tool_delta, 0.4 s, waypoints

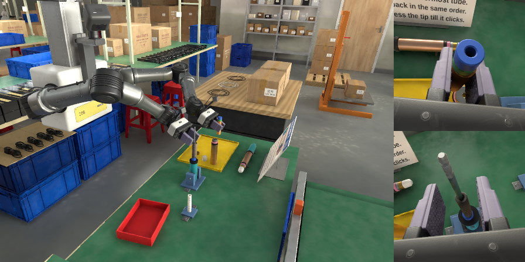R -2 536 1026, 75 42 -51, -56 0 -83, 39. L 129 549 1188, 78 42 -46, -51 0 -86, 18. Base. Camera 1496, 1 44 90, 100 -3 0

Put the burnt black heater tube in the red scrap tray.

R474502519500500500494 L500500500500500500497 B500500500
